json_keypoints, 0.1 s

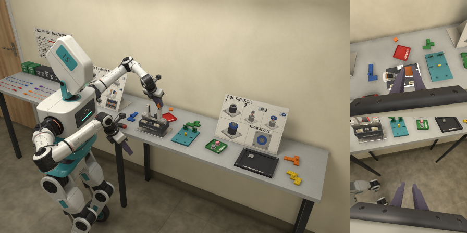R 456 -132 211, 26 36 -90, 81 -58 0, 27. L 452 390 215, 12 48 -87, 97 -25 0, 23. Base. Camera 1021 -1283 1178, -23 83 -51, 96 28 2
{"right": {"points": [425.0, -174.5, 318.4, 436.9, -118.3, 210.5, 475.0, -145.5, 210.7]}, "left": {"points": [436.7, 331.8, 319.1, 472.3, 384.2, 215.0, 430.9, 395.0, 215.1]}, "base": [0.0, 0.0, 0.000]}

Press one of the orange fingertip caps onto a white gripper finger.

{"left": {"points": [436.7, 331.7, 310.6, 461.4, 387.0, 206.5, 441.6, 392.1, 206.5]}}
